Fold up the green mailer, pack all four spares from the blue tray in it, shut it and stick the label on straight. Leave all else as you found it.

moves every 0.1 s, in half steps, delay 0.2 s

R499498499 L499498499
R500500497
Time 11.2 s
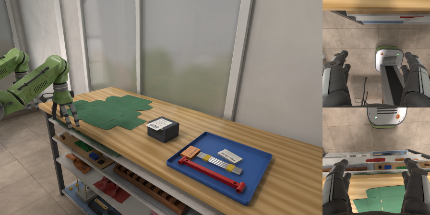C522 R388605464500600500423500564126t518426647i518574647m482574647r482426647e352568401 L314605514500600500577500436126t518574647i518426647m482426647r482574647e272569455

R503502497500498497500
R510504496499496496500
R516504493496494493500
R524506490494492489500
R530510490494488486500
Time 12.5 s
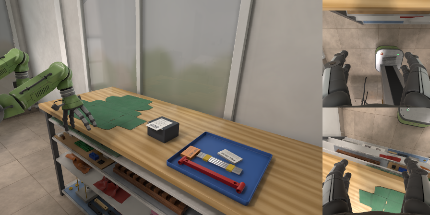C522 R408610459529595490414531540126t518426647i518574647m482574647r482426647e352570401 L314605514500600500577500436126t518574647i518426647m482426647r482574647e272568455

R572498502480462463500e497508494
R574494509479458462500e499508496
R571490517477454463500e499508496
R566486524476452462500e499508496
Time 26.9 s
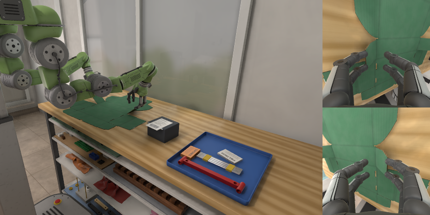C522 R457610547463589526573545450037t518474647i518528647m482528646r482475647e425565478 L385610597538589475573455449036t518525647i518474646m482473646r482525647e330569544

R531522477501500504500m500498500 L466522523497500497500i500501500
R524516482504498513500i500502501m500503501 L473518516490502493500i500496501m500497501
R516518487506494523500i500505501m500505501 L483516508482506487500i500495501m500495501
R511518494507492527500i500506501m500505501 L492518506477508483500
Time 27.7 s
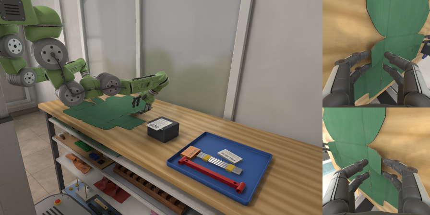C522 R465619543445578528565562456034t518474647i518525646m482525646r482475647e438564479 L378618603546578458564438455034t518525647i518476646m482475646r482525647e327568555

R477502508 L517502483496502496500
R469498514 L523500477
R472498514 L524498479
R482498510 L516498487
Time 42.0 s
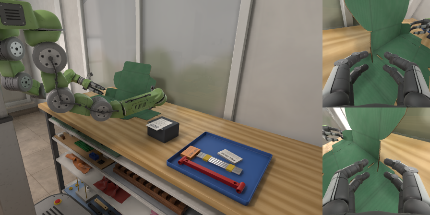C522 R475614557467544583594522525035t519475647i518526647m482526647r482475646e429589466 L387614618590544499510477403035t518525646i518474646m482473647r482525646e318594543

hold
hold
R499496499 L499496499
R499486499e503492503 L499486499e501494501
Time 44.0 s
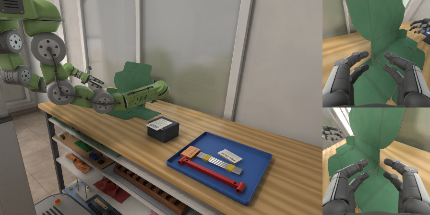C522 R477603557467544583594522525035t519475647i518526647m482525647r482475646e430580466 L386603619590545499510477403035t518525646i518474646m482474647r482525646e318585544

R499486499e501488501 L499486499e501488501
R499488499e501488501 L499488499e501488501
R497488497e501488501 L499488499e501488501
R497488497e501488501 L499488499e501488501
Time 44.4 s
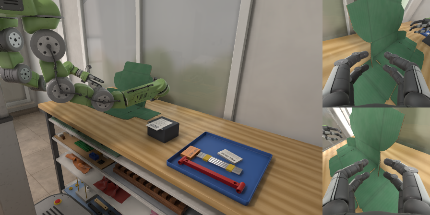C522 R477600557467544583594522525035t519475647i518526647m482525647r482475646e430577466 L386600619590545499510477403035t518525646i518474646m482474647r482525646e318582544

R500486497e503486503 L500484497e501488501
R500486497e503486503 L500484497e501488501
R499486499e503488503 L499488499e501488501
R499488499e503490503 L499490499e500488503
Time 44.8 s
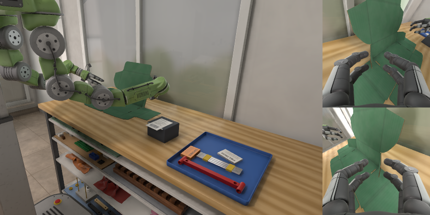C522 R477598556467544583594522525035t519475647i518526647m482525647r482475646e430575466 L386598619590544499510477403035t518525646i518474646m482474647r482525646e318580544

R499486499e503488503 L499488499e500488503
R499486499e503488503 L499486499e501488501
R499490499e503488503 L499488499e501488501
R499490499e503488503 L499490499e501488501
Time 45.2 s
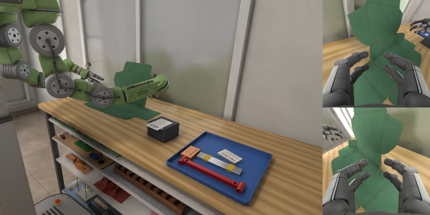C522 R477596556467544583594522525035t519475647i518526647m482525647r482475646e430572466 L386596619590545499510477403035t518525646i518474646m482474647r482525646e318577544

R499488499e503488503 L500488497e501488501
R499486499e503488503 L499486499e501488501
R499486499e503488503 L499488499e501488501
R499486499e503488503 L499486499e501488501
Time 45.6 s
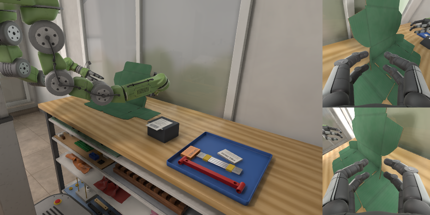C522 R477594557467544583594522525035t519475647i518526647m482525647r482475646e430570466 L386594619590545499510477403035t518525646i518474646m482474647r482525646e318575544

R499488499e503488503 L500486497e501488501
R500486497e503488503 L499486499e501488501
R500488497e501488501 L499488499e501488501
R499488499e501488501 L499488499e501488501
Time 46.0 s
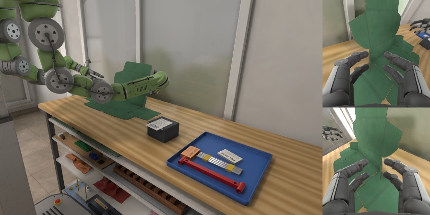C522 R477591557467544583594522525035t519475647i518526647m482525647r482475646e430567466 L386591619590545499510477403035t518525646i518474646m482474647r482525646e318572544

R497488497e501488501 L499488499e501488501
R497486497e501488501 L499488499e501488501
R499488499e503488503 L499488499e501488501
R499492499e503490503 Le501490501
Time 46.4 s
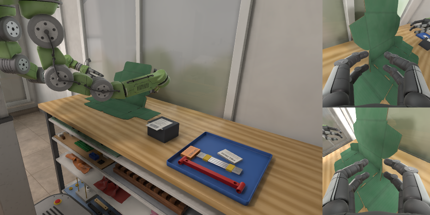C522 R477589557467544583594522525035t519475647i518526647m482525647r482475646e430566466 L386589619590545499510477403035t518525646i518474646m482474647r482525646e318570544

Re503492503 L500496497e501492501
Re503492503 Le501492501
hold
hold
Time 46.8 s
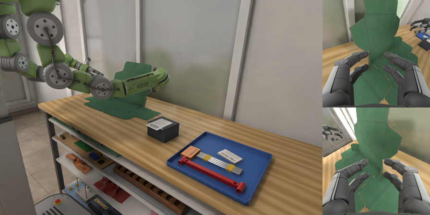C522 R477588557467544583594522525035t519475647i518526647m482525647r482475646e430563466 L386588619590544499510477403035t518525646i518474646m482474647r482525646e318568544

R496504493503488492500 L494502494511512500500
R492506489507476482500 L490506490521524501500
R492508486509470477500 L489508489525530500500
R492508486509470475500 L492508489525532500500
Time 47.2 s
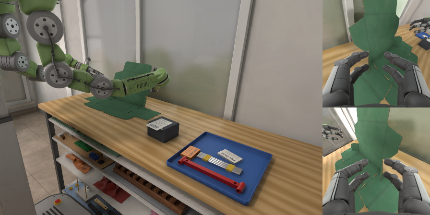C522 R476588556464545582593518531035t519475647i518526647m482525647r482475646e432563467 L385588618589545496504482402035t518525646i518474646m482474647r482525646e318567546

R489508486509470475500 L492508489525532500500
R489508486509470477500 L490508487525530500500
R490506487509470477500 L490508487525530500500
R492506486510472476500 L490506487525530500500
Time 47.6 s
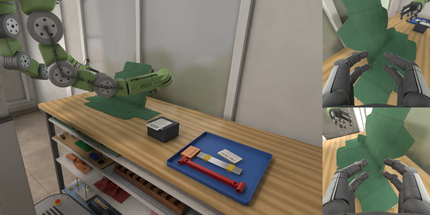C522 R474590553456547577587501549035t519475647i518526647m482525647r482475646e434562468 L384590617588546486484499401035t518525646i518474646m482474647r482525646e318566549

R489508486509472477500 L493508487525530500500
R489508486507470476500 L493508487524530501500
R490508487507470476500 L492506489525530500500
R490508487509470477500 L490508487525530500500
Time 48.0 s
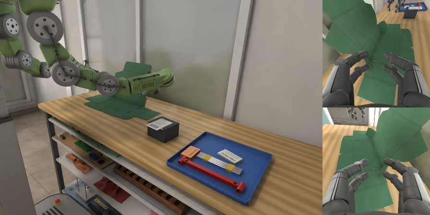C522 R472593550448551569572482567035t519475647i518526647m482525647r482475646e437560470 L382593614583550475461519410035t518525646i518474646m482474647r482525646e319563553

R489506486510470476500 L490508487527530501500
R489506486509472475500 L492506486527530501500
R489508486507472476500 L492506486525530500500
R489508486509470477500 L492508486524530501500
